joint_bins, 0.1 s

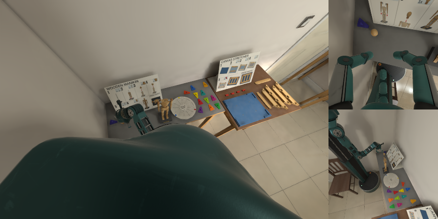R joints -53 3 110 39 -76 124, 257 367 987, 6 24 -97, 33 -92 -21, 56, tips 0 -36 153, 31 18 152, -31 18 152. Torso joints 830. Base. Head 21 64. Camera 88 22 1704, 42 16 -89, 35 -94 0

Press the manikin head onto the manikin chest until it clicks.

122 136 105 122 150 140 96 128 128 128 128 128 128 128 128 128 128 128 128 128 128 128
